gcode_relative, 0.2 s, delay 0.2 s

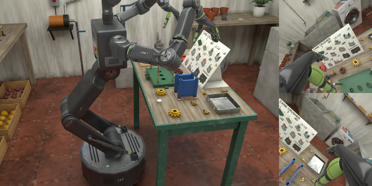R 471 -354 1181, 0 1 -100, 100 0 0, 96, tips 15 -12 123, 21 106 124, 4 106 125, -13 107 122, -28 104 102. L 454 25 1159, 0 1 -100, -100 0 0, 96, tips 15 12 123, 21 -106 124, 4 -106 125, -13 -107 122, -28 -104 102. Base. Camera -232 -1500 1615, 25 83 -50, 96 -29 0

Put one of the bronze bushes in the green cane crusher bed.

T1 G91 G1 X0.2 Y-0.4 Z-0.2 A-0.1 B0.0 C0.0 S96.0
T2 G91 G1 X0.1 Y-0.4 Z-0.1 A-0.2 B0.0 C0.0 S96.0
M100 (base) 0.0 0.6 0.0
